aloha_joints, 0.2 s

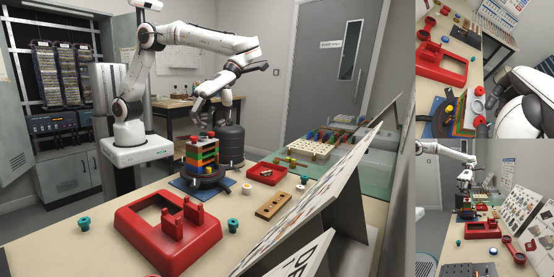R joints -23 25 80 -74 124 84, 592 90 188, -2 -4 -100, -21 -98 4, 17, tips 24 40 154, 24 93 156, 9 62 105, -14 58 94, -30 56 84. Torso joints 465. Base. Camera 1123 -361 361, -74 61 -29, 63 77 1
[-0.405, 0.430, 1.394, -1.294, 2.157, 1.463, 0.12, 0.024, 0.040, 0.154, 0.024, 0.093, 0.156, 0.009, 0.062, 0.105, -0.014, 0.058, 0.094, -0.030, 0.056, 0.084, 0.465, 0.000, 0.000, 0.000]

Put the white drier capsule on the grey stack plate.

[-0.408, 0.439, 1.374, -1.286, 2.076, 1.408, 0.12, 0.024, 0.040, 0.154, 0.024, 0.093, 0.156, 0.009, 0.062, 0.105, -0.014, 0.058, 0.094, -0.030, 0.055, 0.084, 0.465, 0.000, 0.000, 0.000]
